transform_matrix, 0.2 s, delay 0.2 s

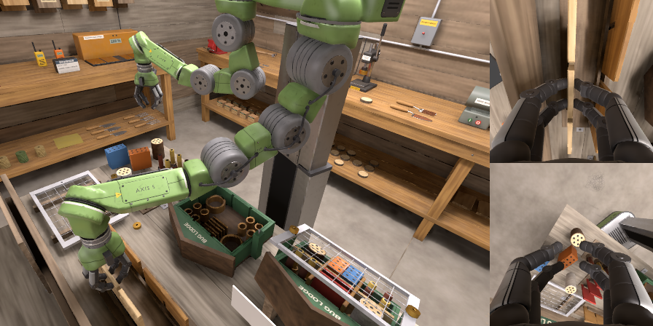R 307 -531 1062, -1 0 -100, -78 63 1, 25, tips 18 -21 146, 18 21 147, -18 21 147, -18 -20 147. L 618 157 918, 0 0 -100, -96 -27 0, 2, tips 18 8 146, 18 -10 146, -18 -10 146, -18 8 146. Base. Camera 576 656 1581, -46 -68 -57, -85 52 7
right matrix: -0.630 -0.777 -0.006 0.307 -0.777 0.630 0.002 -0.531 0.002 0.006 -1.000 1.062; gripper: 0.025; thumb: 0.018 -0.021 0.146; index: 0.018 0.021 0.147; middle: -0.018 0.021 0.147; ring: -0.018 -0.020 0.147
left matrix: 0.266 -0.964 0.004 0.618 -0.964 -0.266 0.001 0.157 0.000 -0.004 -1.000 0.918; gripper: 0.002; thumb: 0.018 0.008 0.146; index: 0.018 -0.010 0.146; middle: -0.018 -0.010 0.146; ring: -0.018 0.008 0.146
base: 0.000 0.000 0.000

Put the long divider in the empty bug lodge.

right matrix: -0.630 -0.777 -0.005 0.307 -0.777 0.630 0.002 -0.531 0.001 0.005 -1.000 1.062; ring: -0.018 -0.021 0.147
left matrix: 0.266 -0.964 0.004 0.596 -0.964 -0.266 -0.011 0.151 0.012 -0.001 -1.000 1.007; gripper: 0.000; thumb: 0.018 -0.016 0.131; index: 0.018 0.025 0.123; middle: -0.018 0.025 0.124; ring: -0.018 -0.026 0.123
